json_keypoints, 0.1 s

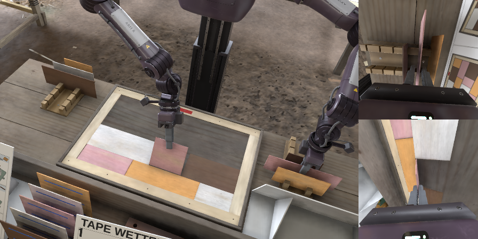R 526 18 83, 49 25 -84, -87 1 -50, 2. L 428 468 65, 0 0 -100, 100 -1 0, 17. Base. Camera 1226 204 979, -67 -16 -73, -32 94 9
{"right": {"points": [467.9, -12.2, 182.9, 535.9, 18.3, 88.2, 516.8, 18.4, 77.1]}, "left": {"points": [428.6, 467.6, 184.6, 446.9, 467.4, 64.6, 409.9, 467.7, 64.7]}, "base": [0.0, 0.0, 0.000]}

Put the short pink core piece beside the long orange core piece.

{"right": {"points": [467.9, -12.2, 182.9, 545.5, 18.2, 93.7, 507.3, 18.5, 71.6]}, "left": {"points": [428.6, 468.1, 185.1, 438.5, 467.9, 65.1, 418.5, 468.1, 65.1]}, "base": [0.2, 0.2, 0.000]}
